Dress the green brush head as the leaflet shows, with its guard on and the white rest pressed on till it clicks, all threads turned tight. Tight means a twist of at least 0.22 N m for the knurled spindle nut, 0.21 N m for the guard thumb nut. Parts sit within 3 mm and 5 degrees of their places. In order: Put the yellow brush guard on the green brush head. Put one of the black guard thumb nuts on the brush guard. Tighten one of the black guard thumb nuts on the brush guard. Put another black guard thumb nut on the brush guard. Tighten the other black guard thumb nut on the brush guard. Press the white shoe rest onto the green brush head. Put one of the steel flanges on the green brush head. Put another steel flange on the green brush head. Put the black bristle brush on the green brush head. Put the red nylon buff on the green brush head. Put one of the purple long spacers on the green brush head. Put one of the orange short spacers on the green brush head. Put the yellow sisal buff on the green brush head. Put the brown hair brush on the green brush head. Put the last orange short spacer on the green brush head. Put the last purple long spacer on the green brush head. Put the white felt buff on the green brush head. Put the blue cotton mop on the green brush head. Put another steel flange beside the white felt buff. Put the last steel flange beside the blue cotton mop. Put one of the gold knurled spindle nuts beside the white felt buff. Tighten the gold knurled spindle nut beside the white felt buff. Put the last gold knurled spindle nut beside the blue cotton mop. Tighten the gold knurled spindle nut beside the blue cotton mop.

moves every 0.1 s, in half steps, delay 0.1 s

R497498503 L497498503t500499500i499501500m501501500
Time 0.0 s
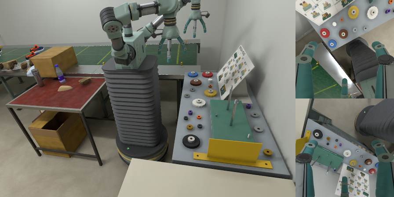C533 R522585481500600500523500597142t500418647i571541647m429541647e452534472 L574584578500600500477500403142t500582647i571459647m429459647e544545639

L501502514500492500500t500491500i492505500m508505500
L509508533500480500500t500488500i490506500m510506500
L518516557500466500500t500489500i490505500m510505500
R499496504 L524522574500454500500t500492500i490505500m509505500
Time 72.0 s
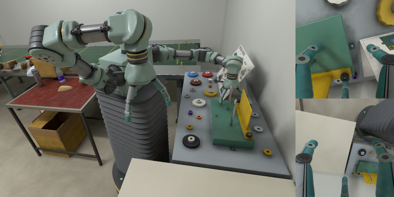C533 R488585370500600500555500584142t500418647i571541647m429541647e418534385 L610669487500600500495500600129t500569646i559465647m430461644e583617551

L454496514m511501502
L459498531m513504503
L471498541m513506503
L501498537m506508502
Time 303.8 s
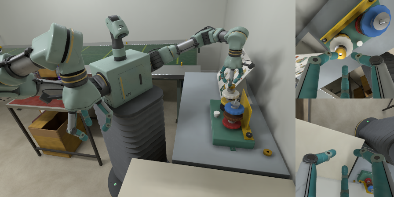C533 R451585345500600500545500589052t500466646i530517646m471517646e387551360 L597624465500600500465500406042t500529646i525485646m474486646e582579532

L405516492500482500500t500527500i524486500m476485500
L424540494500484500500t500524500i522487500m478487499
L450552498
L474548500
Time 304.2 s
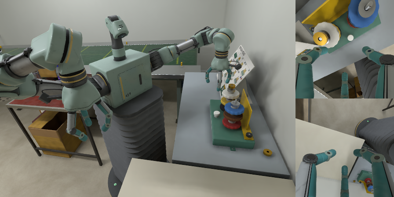C533 R451585345500600500545500589052t500466646i530517646m471517646e387551360 L581626463501600500476500403105t500562647i552470647m448470647e583580532

L498530499499498502500m497498500
L517512498
L536502504
L546498510
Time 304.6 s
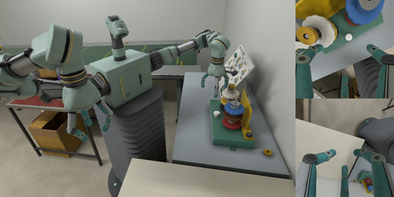C533 R451585345500600500545500589052t500466646i530517646m471517646e387551360 L579632462500600500478500402121t500568647i559466647m440466647e583584532

L545498509i503500499
L543500502i510499498
L536500491i514497498
L529500480i518501497
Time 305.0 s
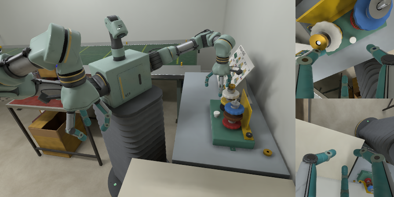C533 R451585345500600500545500589052t500466646i530517646m471517646e387551360 L585632464500600500479500402115t500569647i547464648m440465647e583584533

L517498473i519505498
L504496470i515510498
L489494470i507511500
L476494475i500509501
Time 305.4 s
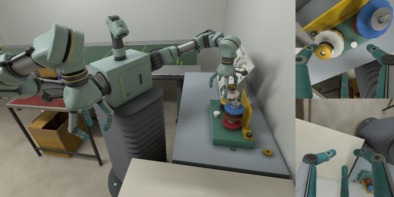C533 R452585345500600500545500589052t500466646i530517646m471517646e388551360 L590633460500600500479500402128t500569647i568459644m440465647e584584530

L461494478i495507502
L449496486i494506502
L443498500i490503502
L448498516i488501503
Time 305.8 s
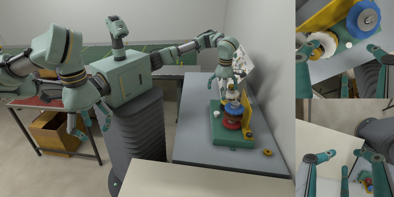C533 R451585344500600500545500589052t500466646i530517646m471517646e387551360 L585633456501600500478500402127t500569647i571469644m440465647e585583526

L475498534i493497501
L504498542i497496501
L532498540
L545498527i500498500
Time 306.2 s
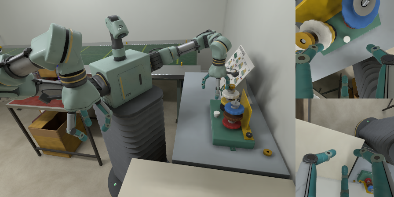C533 R451585344500600500545500589052t500466646i530517646m471517646e387551360 L579633460501600500478500402121t500569647i560468647m440465647e584584530

L547498513
L543500502i510496498
L537502489i515496497
L529500480i519499497
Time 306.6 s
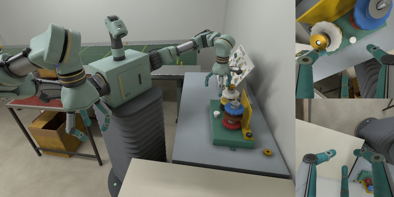C533 R451585345500600500545500589052t500466646i530517646m471517646e387551360 L585632464500600500479500402115t500569647i547465648m440465647e583584533

L517498473i520503497
L505496468i516508498
L489496470i507510500
L478494474i501509501
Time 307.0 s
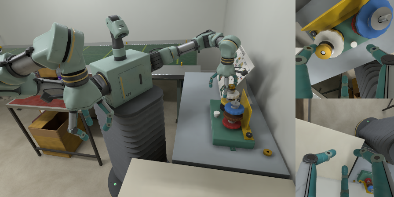C533 R452585345500600500545500589052t500466646i530517646m471517646e388551360 L590633460500600500479500402129t500569647i568458644m440465647e584584530

L461496478i496508502
L450496485i493507502
L443498500i489504503
L448498516i487502503
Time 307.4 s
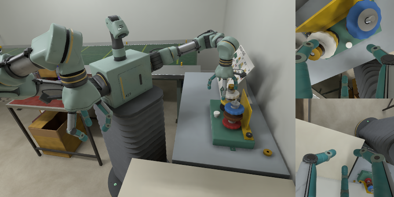C533 R451585344500600500545500589052t500466646i530517646m471517646e387551360 L585633456501600500478500402128t500569647i572468644m440465647e585583526

L473498532i492498502
L502498541i496497501
L531498538i499497500
L545498530i500498500
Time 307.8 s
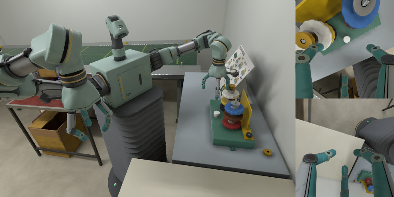C533 R451585345500600500545500589052t500466646i530517646m471517646e387551360 L579633460501600500478500402121t500569647i560468647m440465647e584584530

L547498515i504497499
L543500502i510496498
L536500488i515496498
L528500479i518499497
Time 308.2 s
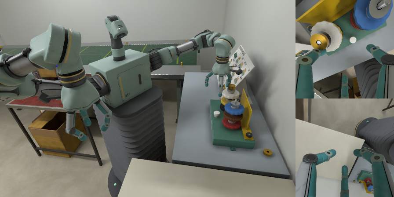C533 R451585345500600500545500589052t500466646i530517646m471517646e387551360 L585632464500600500479500402115t500569647i547465648m440465647e583585533

L517498473i519503498
L505498468i515508498
L491496470i507510500
L478496474i500510501
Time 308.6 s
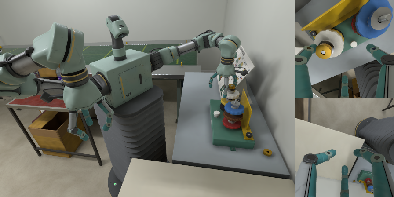C533 R452585345500600500545500589052t500466646i530517646m471517646e388551360 L590633460500600500479500402129t500569647i567458644m440465647e584584530

L461494478i496509502
L447496482i492508503e503490477
L442496498i490508503
L446498515i488505503
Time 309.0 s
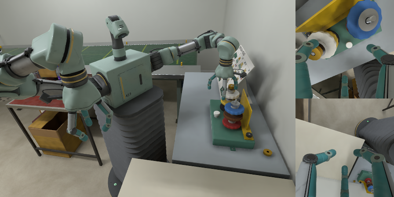C533 R452585345500600500545500589052t500466646i530517646m471517646e387551360 L585633456500600500478500402129t500569647i572468644m440465647e585583526

L472498534i491498502
L501498543i495495501
L531498538i498495500
L547498528i500497500
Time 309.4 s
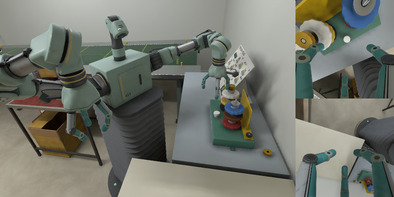C533 R451585345500600500545500589052t500466646i530517646m471517646e387551360 L579633460501600500478500402121t500569647i560469647m440465647e584584530

L547498513
L543500502i510496498
L536500488i514496498
L528500479i518499497
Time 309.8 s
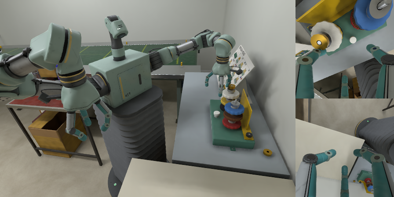C533 R451585345500600500545500589052t500466646i530517646m471517646e387551360 L585632464500600500479500402115t500569647i547465648m440465647e583584533

L516498472i519503497
L505496468i515508498
L490496468i507510499
L478496474i500510501
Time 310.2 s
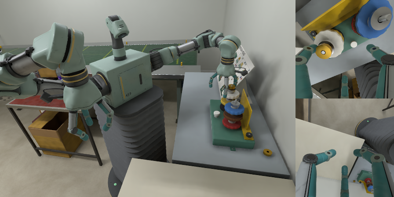C533 R452585345500600500545500589052t500466646i530517646m471517646e388551360 L590633460500600500479500402128t500569647i567458644m440465647e584584530

L461496478i496508502
L449496484i494506502
L442496491i491507503
L447498498i489505503
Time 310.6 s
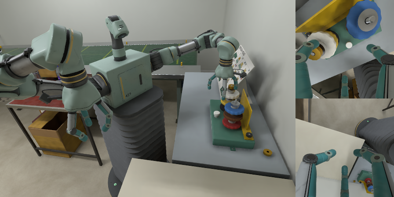C533 R451585344500600500545500589052t500466646i530517646m471517646e387551360 L585633456501600500478500402128t500569647i572468644m440465647e585583526

L466498500i492498502
Li495495501
L494498501i498495500
Li500497500
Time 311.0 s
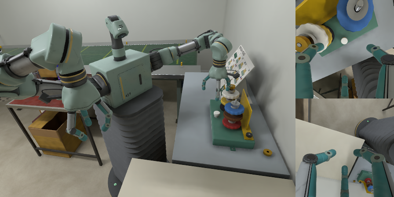C533 R451585345500600500545500589052t500466646i530517646m471517646e387551360 L578633455501600500478500402121t500569647i560469647m440465647e585583525

hold
hold
L507496529
L518496551
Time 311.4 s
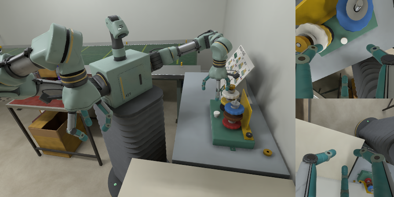C533 R451585345500600500545500589052t500466646i530517646m471517646e387551360 L578633455500600500478500402122t500569647i560466647m440465647e585583525

L535498555
L545498540
L547500518
L543500502i509496498
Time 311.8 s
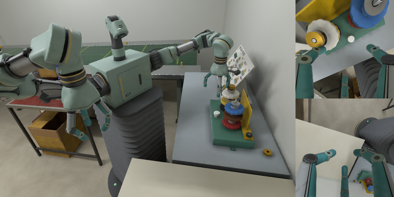C533 R451585345500600500545500589052t500466646i530517646m471517646e387551360 L583632464500600500478500402115t500569647i550468648m440465647e583585533

L536500488i514497498
L528500479i517499497
L516498472i518503497
L504496467i514508498
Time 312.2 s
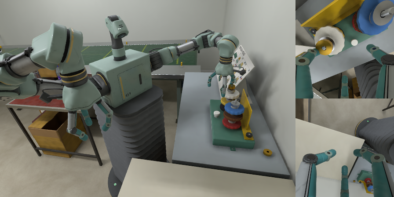C533 R452585345500600500545500589052t500466646i530517646m471517646e388551360 L589633463500600500480500402124t500569647i558456646m440465647e583585532

L489496470i507509500
L478496474i500510501
L461496478i496509502
L447496482500502500500i491508503
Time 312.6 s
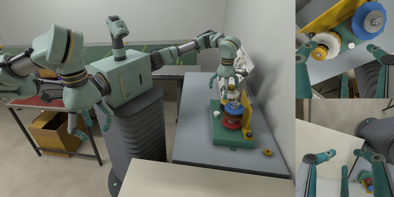C533 R452585344500600500545500589052t500466646i530517646m471517646e387551360 L588633457500600500479500402130t500569647i572463643m440465647e585584528

L440496497i489508504
L446496515i487506504
L473498532i490499502
L502498541i496495500
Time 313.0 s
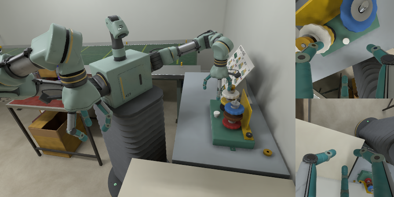C533 R451585344500600500545500589052t500466646i530517646m471517646e387551360 L579633457500600500478500402121t500569647i562472647m440465647e585584526

L531498538i499494500
L544498528
L545498514i503496499
L543502502i509496498
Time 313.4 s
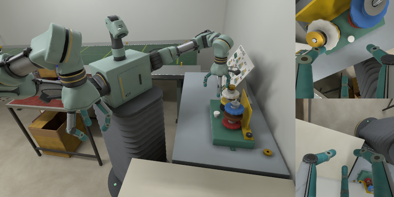C533 R451585345500600500545500589052t500466646i530517646m471517646e387551360 L583632463500600500478500402116t500569647i550467648m440465647e583585532

L536502488i513497498
L528502479i516497498
L517500473i517501498
L504498470i514506498
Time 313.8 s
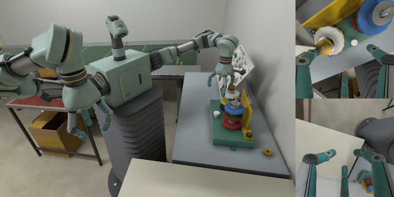C533 R452585345500600500545500589052t500466646i530517646m471517646e388551360 L589633463500600500480500402124t500569647i556455646m440465647e583585532

L490496471i507509499
L478494474i501510501
L461494478i498512502
L447494482i493512503
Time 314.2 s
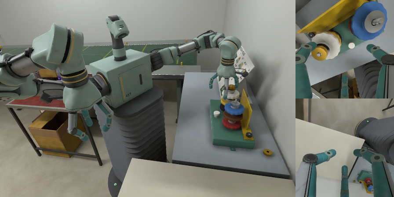C533 R452585345500600500545500589052t500466646i530517646m471517646e387551360 L588633458500600500479500402131t500569647i572461643m440465647e585584528

L440496497i489511504
L444498514i487508504
L472498531i490500502
L502498541i495494501
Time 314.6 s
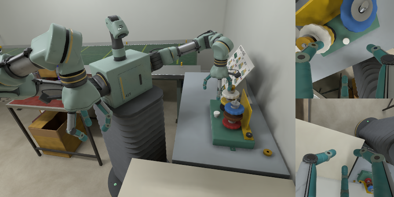C533 R451585344500600500545500589052t500466646i530517646m471517646e387551360 L579633457501600500478500402121t500569647i563473646m440465647e585584526

L532498540i498493500
L545498530i500495500
L547498513
L543498502t500496500i502500499m503502500
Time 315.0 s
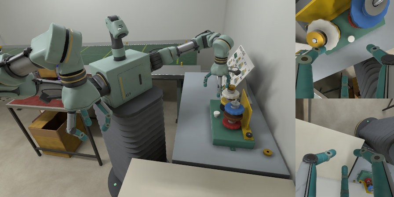C533 R451585345500600500545500589052t500466646i530517646m471517646e387551360 L583632464500600500478500402115t500569647i549468648m440465647e583585532

L538494498t500488500i498506498m510506500e499488494
L534486500t500488500i497509499m510506500
L524476502t500490500i496512499m510506500
L514470501t500494500i494514500m510506500
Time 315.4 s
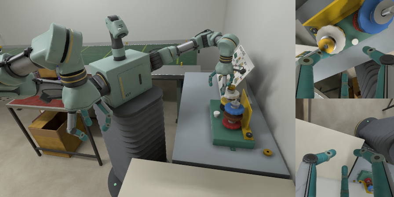C533 R452585345500600500545500589052t500466646i530517646m471517646e388551360 L589631464499600500479500402093t500557647i536468646m449471647e583584533

L506474499t500495500i494514500m510506500
Lt500494500m510506500
Lt500492500i499509500m510506500
Lt500489500i503501500m511506500
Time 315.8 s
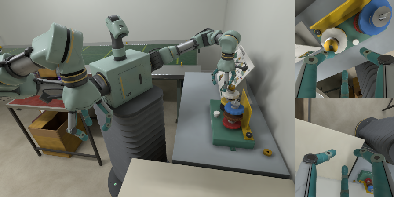C533 R452585345500600500545500589052t500466646i530517646m471517646e387551360 L590628464500600500479500402071t500550647i530481647m461478647e583582533

Lt500488500i503499500m509505500
L499496502t500488500m505502500
L500490503500492500500t500495500m504502500
L502482501500482500500t500495500
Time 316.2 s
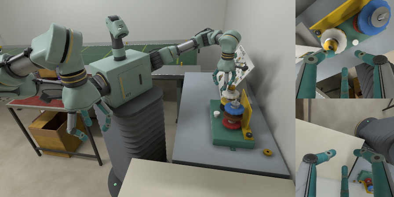C533 R451585345500600500545500589052t500466646i530517646m471517646e387551360 L590628464500600500478500402056t500535647i533481647m470483647e583582533

L504480501500464500500t500496499i494504499m506503499
L504486501500450500500t500498500i499501500m501501500
L506490502500436500500t500499500i496502500
L506492502500430500500t500495499i495502499m504503499
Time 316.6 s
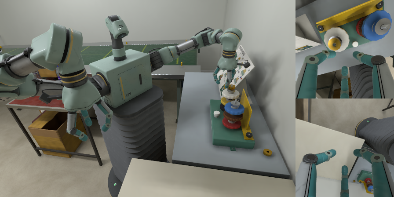C533 R451585345500600500545500589052t500466646i530517646m471517646e387551360 L591625464500600500501500400048t500532647i530483646m474485646e583582533

L509492502500426500500t500499500i499500500m499500500
L507492504500424500500i499501500m499499500
L507492504500424500500
L509492502501424498500
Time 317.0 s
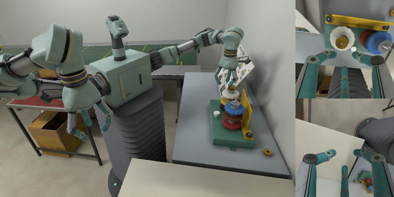C533 R451585345500600500545500589052t500466646i530517646m471517646e387551360 L593624464500600500545500411046t500531646i528484646m474485646e583582532

L509492502501424498500t500501500
L507492501500424500500
L507492501500424500500
L506492502500424500500
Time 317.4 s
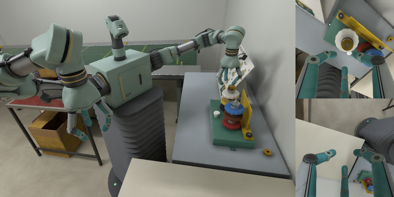C533 R451585345500600500545500589052t500466646i530517646m471517646e387551360 L595623465500600500581500441047t500532647i528484646m473484646e583583532

L507492504500426500500
L507492504500426500500
L509492502500424500500
L509492502500424500500
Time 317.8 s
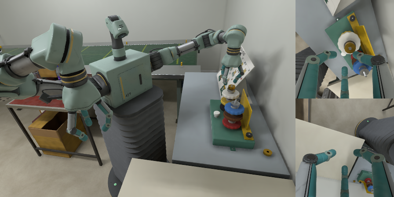C533 R451585345500600500545500589052t500466646i530517646m471517646e387551360 L596622465500600500599500483047t500532647i527484646m473484646e584584531

L507494501501424498500
L506496502501424498500
L507498501498424499500
L507500504498424499500
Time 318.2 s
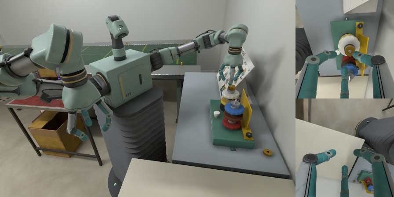C533 R451585345500600500545500589052t500466646i530517646m471517646e387551360 L598622465500600500596500530047t500532647i527484646m473484646e584585530

L507502504500424500500
L506502502500424500500
L506504502500424500500
L506506502500424500500
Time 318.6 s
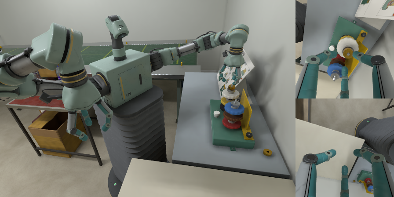C533 R451585345500600500545500589052t500466646i530517646m471517646e387551360 L600623465500600500572500570047t500532647i527484646m473484646e585587530

L506508502500424500500
L506510502500424500500
L506510502500426500500e501506498
L506512502500426500500e501506498
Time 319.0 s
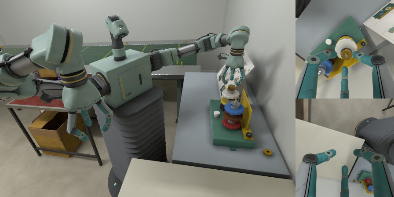C533 R451585345500600500545500589052t500466646i530517646m471517646e387551360 L601625465500600500533500595047t500532647i527484646m473484646e585590529

L504512501500428500500e501508498
L504516501500434500500t500498500i499501500m502501500
L503526503500450500500t500489500i491505500m509505500
L502538501500466500500t500488500i490505500m510506500
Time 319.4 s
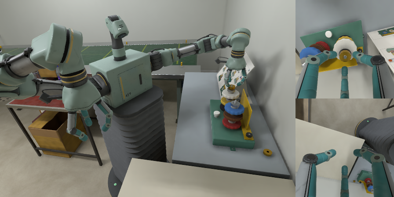C533 R451585345500600500545500589052t500466646i530517646m471517646e387551360 L602628465500600500491500600045t500530647i527485646m474485646e585591529

L499532502498488499500t500495500i496502500m504502500
L499518502498506499500t500496498i494503498m506504498
L499506502500546500500t500494497i493504497m507504496
L500502500500588500500t500491497i491505497m509506496
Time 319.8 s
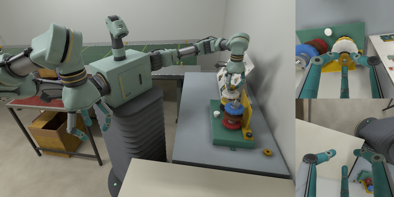C533 R451585345500600500545500589052t500466646i530517646m471517646e387551360 L603632466500600500484500599030t500523647i520488646m480489646e585595530

L500500500500620500500t500491497i491506497m510506496
L500500500500632500500t500490497i490506496m511506496
L499500502500636500500t500489496i489506495m512507495
L500500500500636500500t500488495i488507494m513507494
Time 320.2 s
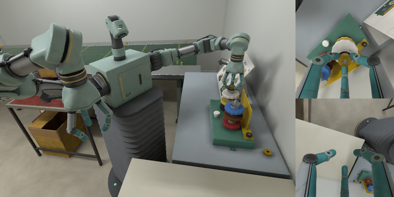C533 R451585345500600500545500589052t500466646i530517646m471517646e387551360 L603632466500600500550500586029t500523647i520489646m480489646e585593531

L500500500500636500500t500487495i487508494m514508493
L498500499500638500500i487509493m516508492
L498500499498638499500t500486494i486510493m517509492
L497500500498638499500t500485494i485511492m518509491
